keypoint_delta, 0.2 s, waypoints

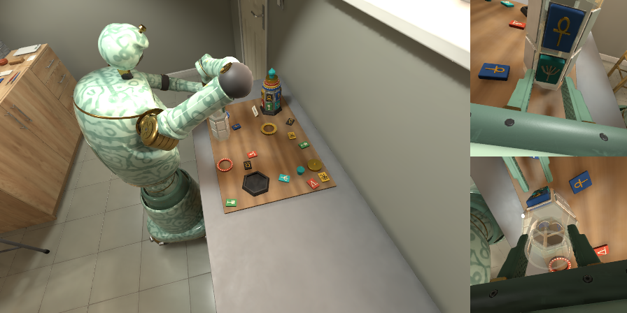R -150 617 764, 0 100 -1, 99 1 15, 51. L -170 733 828, 27 28 -92, -96 0 -28, 38. Base. Camera 787, -8 78 62, 99 11 0

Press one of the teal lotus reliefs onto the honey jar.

R501505502508499501487501498 L496501516500499500500499500 B500500500
